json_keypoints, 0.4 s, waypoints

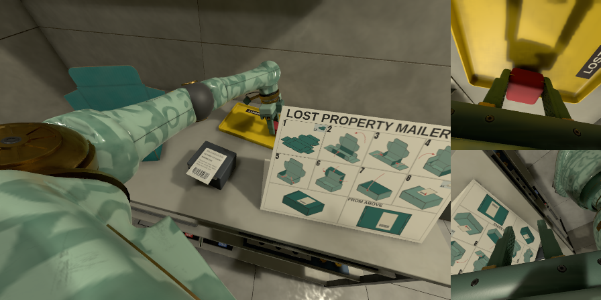R 477 -254 255, -4 37 -93, -99 -12 -1, 35. L 696 285 33, 9 -33 -94, 96 29 0, 46. Base. Head 45 50. Camera 187 55 512, 45 45 -77, 71 -71 0
{"right": {"points": [482.0, -299.2, 366.5, 504.7, -251.0, 255.5, 450.0, -257.9, 255.1]}, "left": {"points": [684.5, 324.1, 145.9, 727.0, 294.4, 32.8, 664.2, 275.6, 33.1]}, "base": [0.0, 0.0, 0.000], "head": [0.785, 0.872]}

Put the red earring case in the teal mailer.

{"right": {"points": [481.8, -299.2, 366.6, 504.5, -251.0, 255.6, 449.8, -257.8, 255.2]}, "left": {"points": [684.2, 323.7, 217.8, 724.0, 293.0, 104.8, 666.8, 276.0, 105.1]}, "head": [0.782, 0.872]}
